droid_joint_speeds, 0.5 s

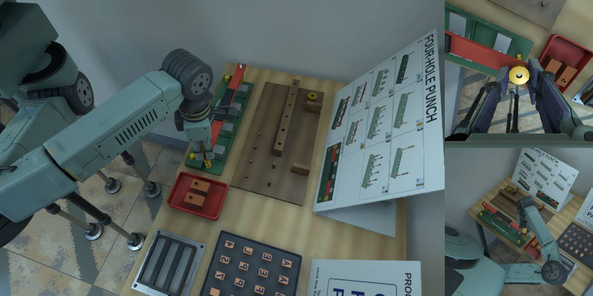R joints 74 109 -74 127 -65 91 40, 580 -39 109, -1 0 -100, 25 -97 0, 27. Torso joints 593. Base. Camera 729 -377 687, -15 50 -85, 98 18 -7

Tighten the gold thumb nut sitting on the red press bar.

[0.01, 0.00, 0.00, 0.00, 0.01, -0.02, 2.12, 0.93, -0.001, 0.000, 0.000, 0.000]
